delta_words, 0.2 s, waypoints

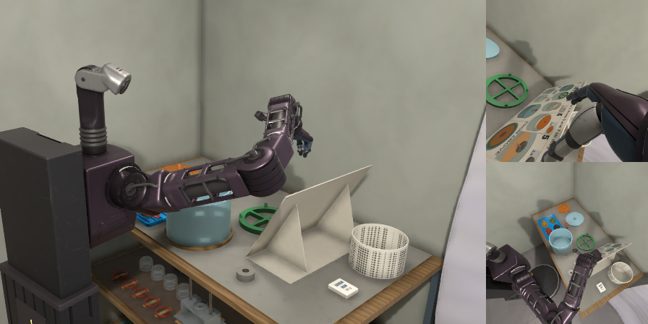R 160 472 1334, -3 99 10, 65 -5 75, 81, tips 13 -11 103, 20 89 104, 5 90 105, -8 34 55, -18 33 50. Base. Camera 835, 1 34 94, 100 -4 0

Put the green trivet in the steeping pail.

R right 22 down 6 away 10 tipaway 4 cw 2 tipleft 1t500500500i500500500m500500500r500500500l500500501 B500500500
